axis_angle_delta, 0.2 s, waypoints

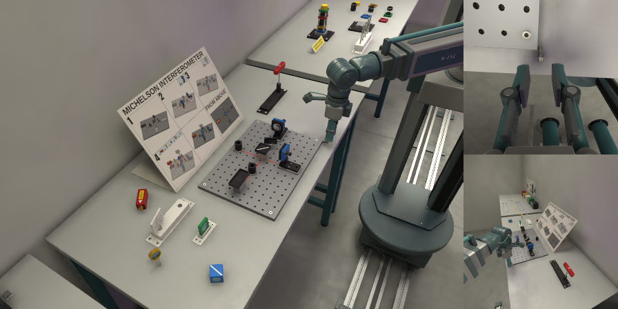R 407 -340 45, -1 -1 -100, -99 -10 1, 26. Base. Camera 1318 -129 800, -61 -41 -68, -51 86 -6

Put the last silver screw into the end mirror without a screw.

position: 0.0 0.0 -0.4; rotation: 0.46 -0.38 -0.80 0.6
base: 0.1 0.0 0.0
